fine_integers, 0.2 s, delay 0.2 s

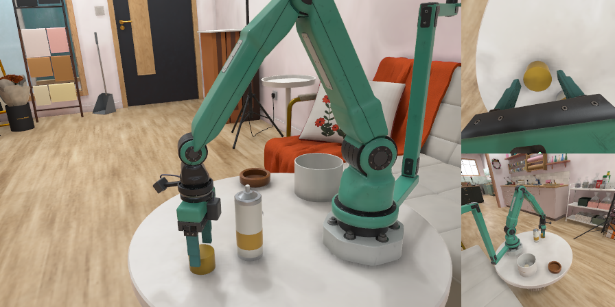R 235 275 494, 0 0 -100, 46 -89 0, 74. Camera -251 732 931, 61 -72 -33, -77 -64 -5
23482,27500,49422,30538,7363,-5,7417

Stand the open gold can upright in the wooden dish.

23573,25255,58685,30580,7688,324,7717
